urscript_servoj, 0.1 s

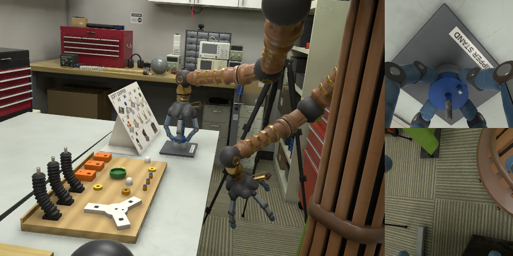R joints 4 36 -106 79 35 -103 -6, 361 17 620, 5 -52 -85, -13 84 -52, 195, tips 0 -110 179, 109 0 179, 0 109 179, -109 0 179. L joints -45 62 91 70 -64 -79 27, 764 141 802, -1 1 -100, -59 -81 0, 49, tips 0 33 178, 34 0 178, 0 -36 178, -35 -1 178. Torso joints 415. Base. Camera -601 907 1311, 82 -50 -28, -50 -86 7
servoj([0.0754, 0.6246, -1.8489, 1.3812, 0.6029, -1.8007, -0.1053]) # right
rq_move(0) # right
set_thumb([0.000, -0.110, 0.179]) # right
set_index([0.109, 0.000, 0.179]) # right
set_middle([0.000, 0.109, 0.179]) # right
set_ring([-0.109, 0.000, 0.179]) # right
servoj([-0.7936, 1.0807, 1.5943, 1.2160, -1.1196, -1.3851, 0.4706]) # left
rq_move(190) # left
set_thumb([0.000, 0.033, 0.178]) # left
set_index([0.034, 0.000, 0.178]) # left
set_middle([0.000, -0.036, 0.178]) # left
set_ring([-0.035, -0.001, 0.178]) # left
set_torso([0.415])
set_base([0.000, 0.000, 0.0000])

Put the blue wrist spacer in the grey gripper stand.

servoj([0.0762, 0.6248, -1.8494, 1.3821, 0.6029, -1.8009, -0.1052]) # right
servoj([-0.7974, 1.0812, 1.5947, 1.2157, -1.1167, -1.3841, 0.4743]) # left
rq_move(210) # left
set_thumb([-0.001, 0.018, 0.171]) # left
set_index([0.017, 0.000, 0.170]) # left
set_middle([-0.001, -0.014, 0.168]) # left
set_ring([-0.014, -0.001, 0.169]) # left
set_base([0.000, 0.000, -0.0001])
